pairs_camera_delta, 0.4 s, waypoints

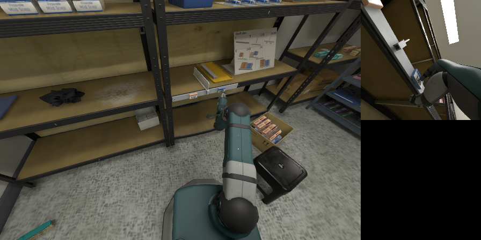R 303 -191 900, 14 -78 61, 8 -61 -79, 30, tips 15 16 124, 14 78 124, 7 44 74. Base. Head 1 49. Camera 1129, 0 -66 -75

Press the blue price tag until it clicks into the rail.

position x=+21 y=+21 z=-22 rotation rx=-4.0 ry=+0.6 rz=+2.4 grip=-7 thumb thumb_x=+1 thumb_y=+3 thumb_z=-1 index index_x=+3 index_y=-3 index_z=+2 middle middle_x=+0 middle_y=+0 middle_z=+0 | base forward=+1 left=+0 turn_left=+0.2 | head pan=-0.1 tilt=+0.0
